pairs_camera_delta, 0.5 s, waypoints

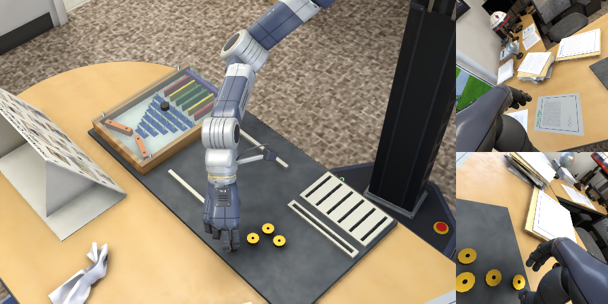R 7 182 1322, 4 65 76, -1 76 -65, 36, tips 15 21 124, 23 72 125, 6 72 125, -10 40 66, -22 40 59. L 527 10 989, 4 65 76, 58 -64 51, 96, tips 15 12 123, 21 -106 124, 4 -106 125, -13 -107 122, -28 -104 102. Base. Camera 1189, -4 -65 -76

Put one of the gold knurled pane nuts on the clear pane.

R: position x=+0 y=+17 z=+21 rotation rx=-0.1 ry=-0.1 rz=+0.1 grip=+1 thumb thumb_x=+0 thumb_y=+0 thumb_z=+0 middle middle_x=+0 middle_y=+1 middle_z=+0 ring ring_x=+0 ring_y=+0 ring_z=+0 little little_x=+0 little_y=+0 little_z=+0 | L: position x=+0 y=+0 z=+0 rotation rx=+0.1 ry=+0.0 rz=+0.0 | base forward=+0 left=+0 turn_left=+0.0
